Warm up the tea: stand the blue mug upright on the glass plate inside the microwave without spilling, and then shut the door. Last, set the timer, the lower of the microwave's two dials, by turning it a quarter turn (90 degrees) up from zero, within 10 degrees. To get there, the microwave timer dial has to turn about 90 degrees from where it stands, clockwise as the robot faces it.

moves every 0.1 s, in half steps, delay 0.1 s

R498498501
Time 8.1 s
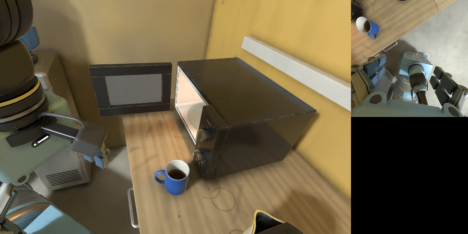C539 R462568286500600500454500411120

R500502506499498498500
R505510512497496495500
R513524522495492488500
R522540535490486481500
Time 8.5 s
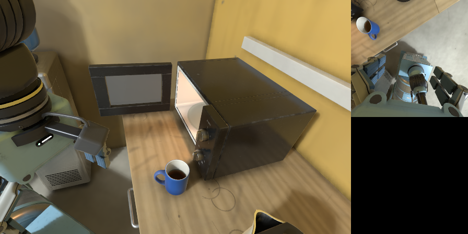C539 R463570287502600499456500410120

R527552546490480475500
R534558554489478470500
R535562556490476466500
R535562558492476465500
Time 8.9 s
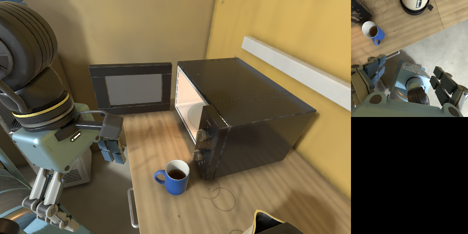C539 R470581296520598493468499405120

R533562558494476466500
R535562558494476466500
R534562560494476466500
R534562560496476466500
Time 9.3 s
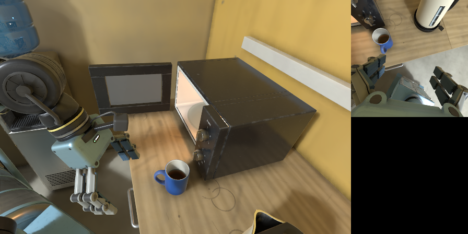C539 R477594307544590493485500401120

R532562560498476467500
R530560561501476465500
R530560561503476466500
R530560561503476466500
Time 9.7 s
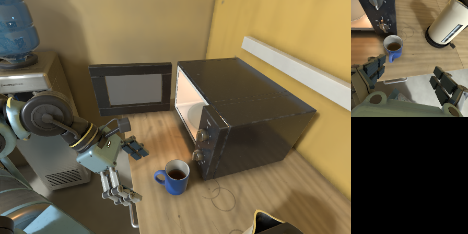C539 R485606319564577500501500400120

R528556561504476468500
R524550558504478470500
R519540546504482476500
R512526534504488483500
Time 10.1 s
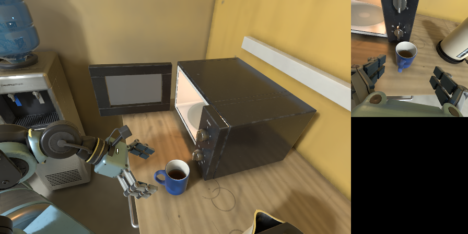C539 R491618331578561513516500401120

R503514519502494490500
hold
hold
hold
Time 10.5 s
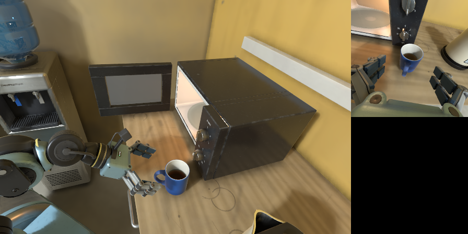C539 R493620334581556517520500402120

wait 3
R495498505
hold
R495498505
hold
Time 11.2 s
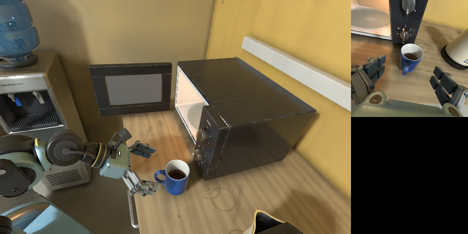C539 R492620334581556517520500402120

hold
R501502504500500498500
R509508504501500494500
R521520505503500486500
R531530506503500480500
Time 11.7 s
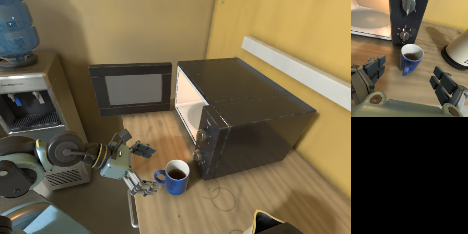C539 R493621334582554517520500402120

R539538508504500476500
R543538511504500476488
R545530511504500483500
R541520510502500490482
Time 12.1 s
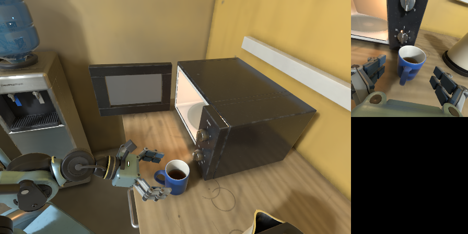C539 R502629335590540519521500402120

R533512508
R523506508
R511502507
hold
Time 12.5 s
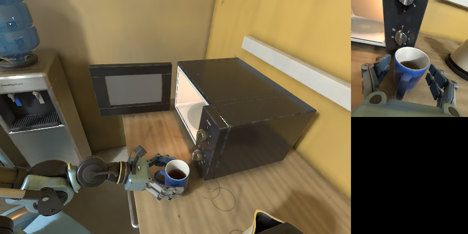C539 R509632337591536520521501402102

hold
R497496503498500500460
R497496503500500500460
R497498503500500500460
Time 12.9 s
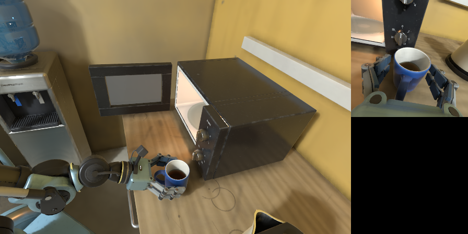C539 R510632337591536519521500402098

R497498503500500500476
hold
hold
R494492507
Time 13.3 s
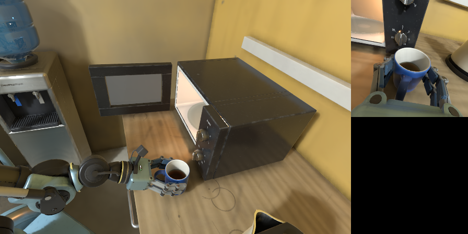C539 R510632337591536520521500402078

R488482514
R479464526500498500500
R473452541500496498500
R470446562500494498500
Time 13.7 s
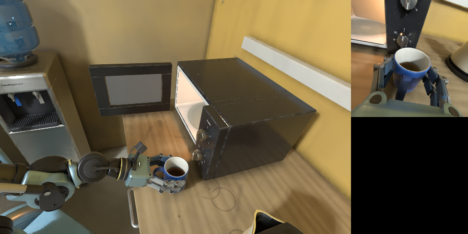C539 R508629339591536520521500402078

R474450584500492498500
R480464600500492500500
R490478611500492500500
R497488615
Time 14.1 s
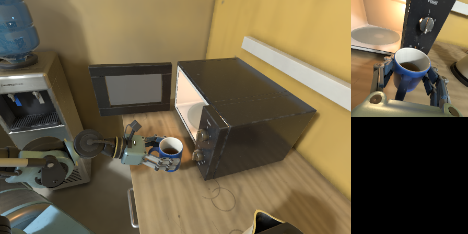C539 R504620354590536523525500403078

R500492614
R498490613
R495484608
R495484594500500500500
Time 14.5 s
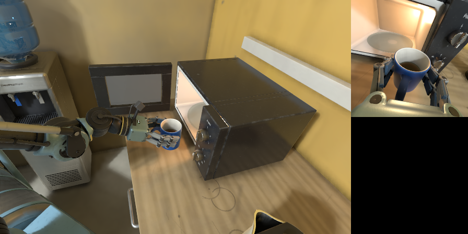C539 R503618376590536524526500403078

R497486578
R498492555
R497494534500500500500
R498496516
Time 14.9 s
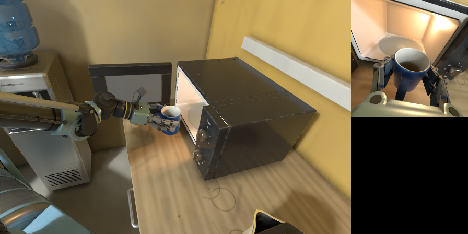C539 R503615393590536524526500403078

hold
hold
hold
hold
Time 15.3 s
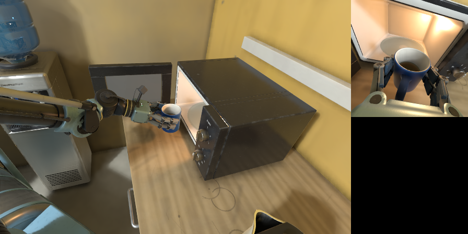C539 R503615395590536524526500403078

hold
R498498500
hold
hold
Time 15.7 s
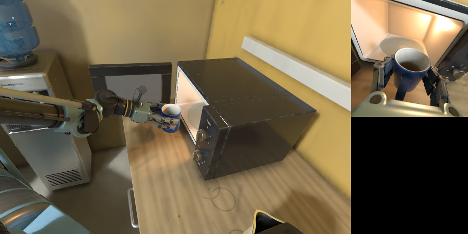C539 R503615394590536524526500403078

hold
R505496505
R514496510
R533498517
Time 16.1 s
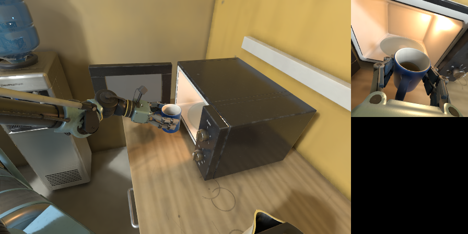C539 R503615394590536524526500403078

R547498525
R566498531
R573498537
R579498539500498498500
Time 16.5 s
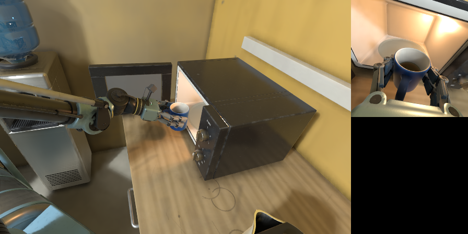C539 R513615399590536524526500403078

R579498539
R581498539
R581498539500498500500
R581498539
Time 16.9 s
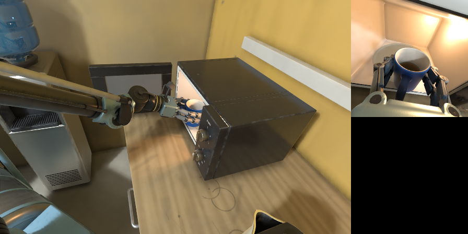C539 R530616407590536525527500404078

R579498539
R573498537
R566498533
R551504526500498498500
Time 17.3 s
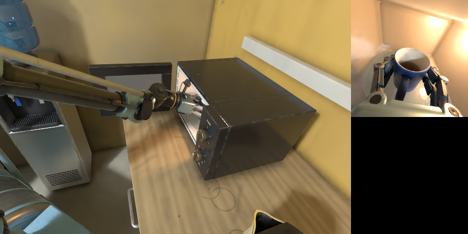C539 R547616415590536526527500404078

R534510519
R516512510
R503512505
R498508501
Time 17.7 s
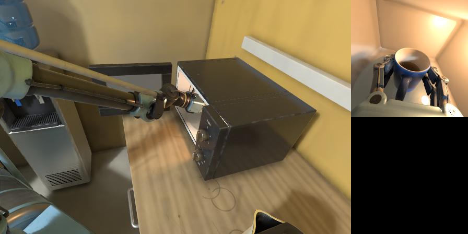C539 R555618419590535526528500404078

hold
hold
R496504501500500500530
hold
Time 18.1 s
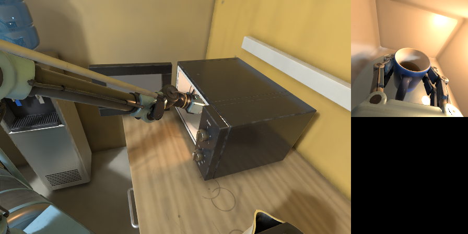C539 R555619419590536526528500404078

hold
hold
hold
hold
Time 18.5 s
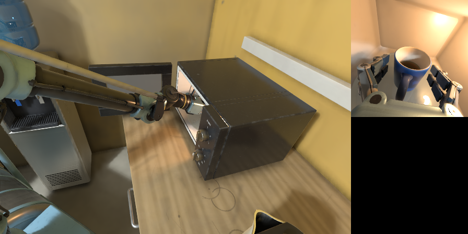C539 R555620419590536527528500404108

hold
hold
R486498498
R470496494
R444494486
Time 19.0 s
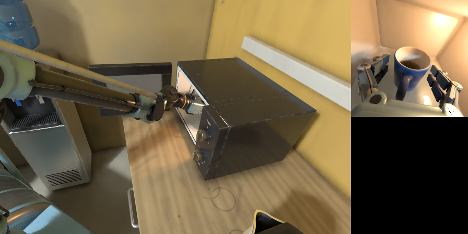C539 R555620418590536526528500404108

R421494478
R400494472
R392494470
R386494471
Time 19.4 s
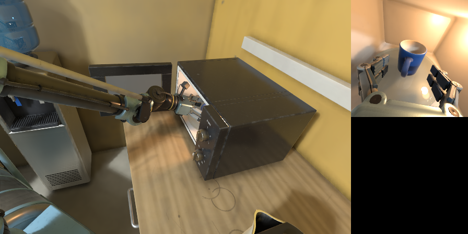C539 R540619414590535527528500404108

R386492471500500502497
R387488473
R388480477499502504491
R390468486498504508500
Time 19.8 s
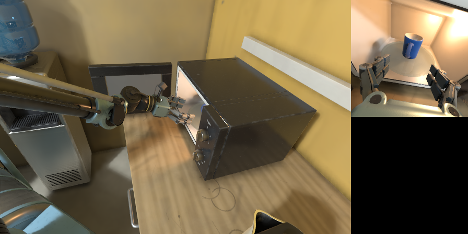C539 R518617408590536526528501404105

R395454498497506512487
R402440510496506515500
R410430520496508517484
R417422526495508519500
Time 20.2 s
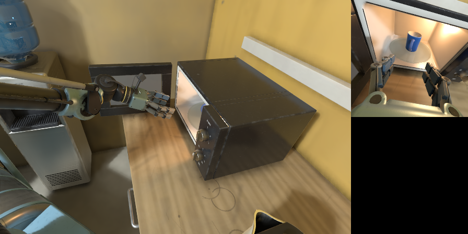C539 R497609406588543523525501403084

R420420531495510519484
R420420531495510519500
R420420531495510519484
R420418529497508520500
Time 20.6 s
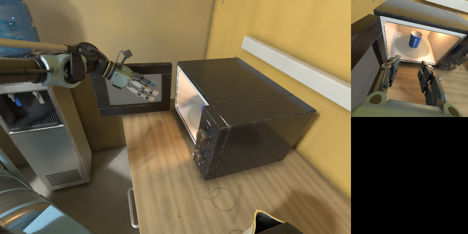C539 R480593411582555515518500402058

R420418531497508520484
R419420533497510520500
R422424540497510520484
R425434551498508522500
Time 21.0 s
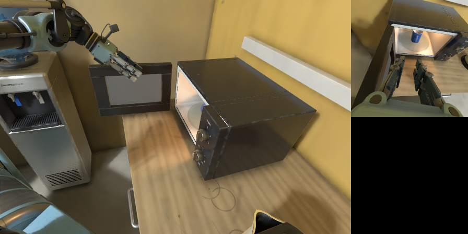C539 R464577416574566509511500401032

R431444567498506522488
R443462585498504522500
R453478595498504522491
R467500597499502520500
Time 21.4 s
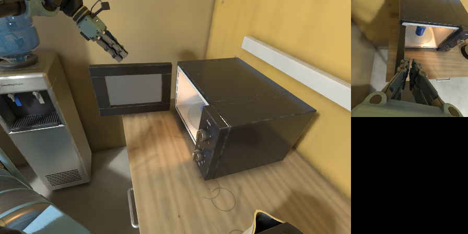C539 R450565428564577504507500400008

R475518589500500516500
R483544566501500513500
R489564543500500508500
R495576519
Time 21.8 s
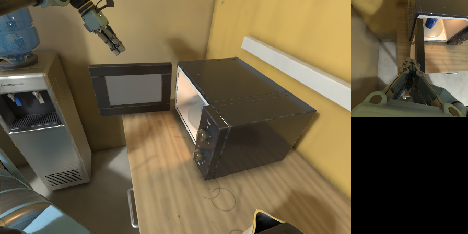C539 R445569445554584503505500400000

R496576507
R498560501
R498540501
R498520501
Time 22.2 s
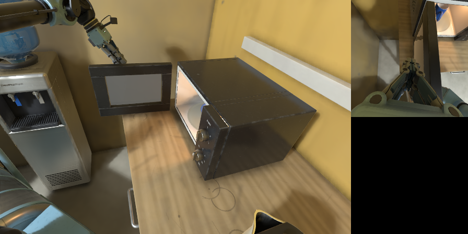C539 R444583448553585503505500400000

hold
hold
hold
R501498490
R505500474
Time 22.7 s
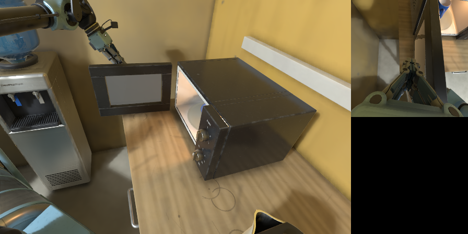C539 R444586448553585503506500400000

R509500449500498500500
R514500431500496500500
R520498412500494500500
R529498402500492500500
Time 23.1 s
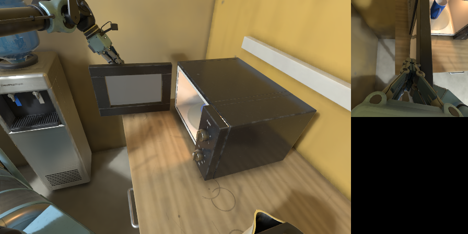C539 R446586439553585504507500400000

R540498401500492500500
R549498407500492500500
R557498414498492500500
R565498417498492500500
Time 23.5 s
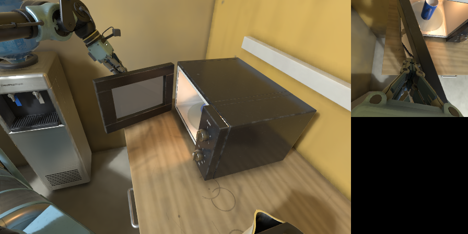C539 R455586419552585507513501401000

R575498426499492498500
R581498434500492498500
R587498444500492498500
R593498452498492500500
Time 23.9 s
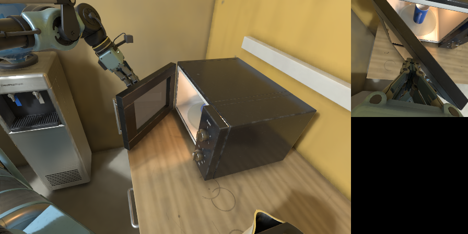C539 R470586403552585511519501402000

R598498463499494498500
R602498473499494498500
R599498484500492498500
R595498493500492498500
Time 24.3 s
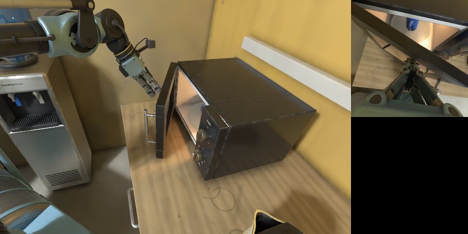C539 R489586395551585513525501403000

R578498501
R561498505499496498500
R544498507
R535500509
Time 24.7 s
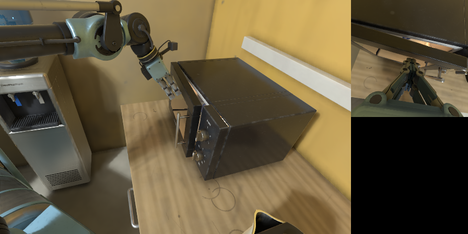C539 R506586394550585516529501404000

R525500508
R519498507500498500500
R519498507
hold
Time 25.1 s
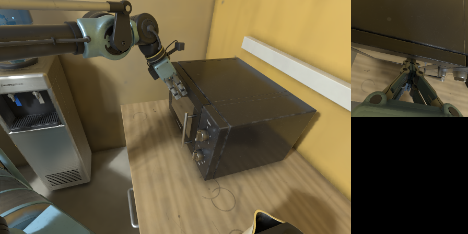C539 R510586395549585516530500405000

hold
R510500501502502492500
R499502489502502490510
R477504467503502486503
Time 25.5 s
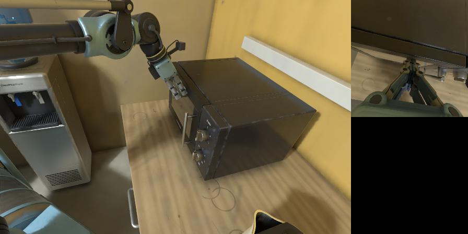C539 R510586395549586516531501405000

R453508449504502483519
R438516428508502477500
R440528419509502473524
R455542410508502469500
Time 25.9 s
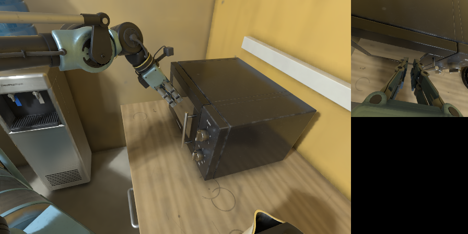C539 R504588385559579519530500404020

R475554411509502465515
R499564415509504465500
R514570421509506463515
R527574426509506463500
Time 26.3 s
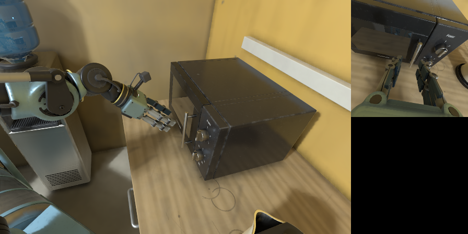C539 R499599367575562523528500404046

R531574427509506463510
R541568436509506465500
R548560450508506469500
R558544476505504474500
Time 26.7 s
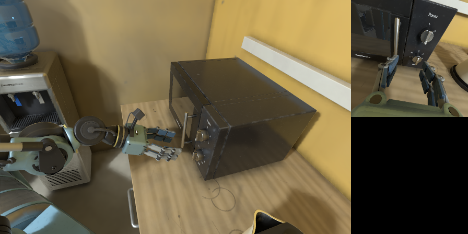C539 R506614352589538524526501403067

R563528496503504480494
R562514510501504488500
R550506513501502494491
R536502511
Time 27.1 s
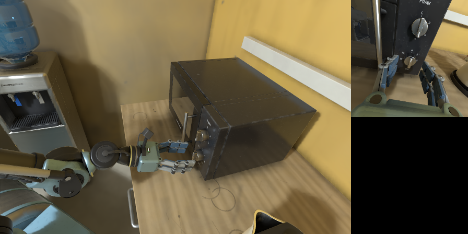C539 R518621349594523523524500403067

R525500508
R513498507
R503498505
hold
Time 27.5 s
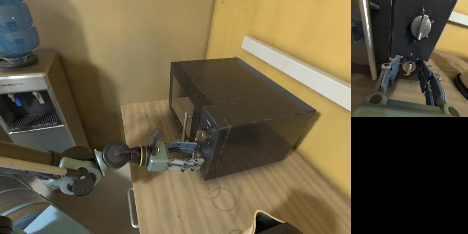C539 R524622351595523523524500403057

R498498501500500500466
hold
hold
hold
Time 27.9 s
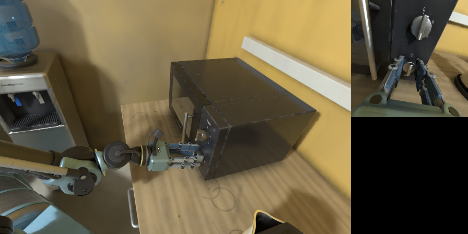C539 R524622351595522524524500403036

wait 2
R498498501508502502500
R498498501517502506500
R498498501527502509500
R498498501534502511500
